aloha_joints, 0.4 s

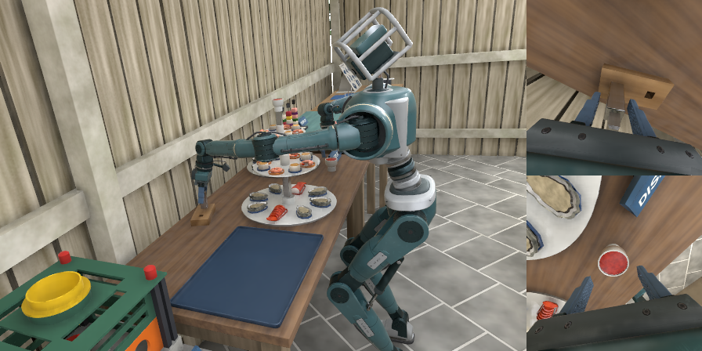R joints 82 85 -89 135 -86 83 -86, 275 -290 870, -12 14 -98, -71 -71 -1, 78. L joints 86 21 -94 41 -96 74 -139, 676 247 851, 21 6 -98, -32 95 -1, 49. Torso joints 334. Base. Camera -141 1450 1446, 39 -86 -35, -92 -37 -10
[1.499, 0.361, -1.635, 0.716, -1.681, 1.289, -2.433, 0.44, 1.423, 1.489, -1.562, 2.363, -1.492, 1.456, -1.500, 0.71, 0.334, 0.000, 0.000, 0.000]

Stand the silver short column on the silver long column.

[1.499, 0.361, -1.635, 0.716, -1.681, 1.289, -2.434, 0.08, 1.423, 1.489, -1.562, 2.363, -1.492, 1.456, -1.500, 0.71, 0.334, 0.000, 0.000, 0.000]
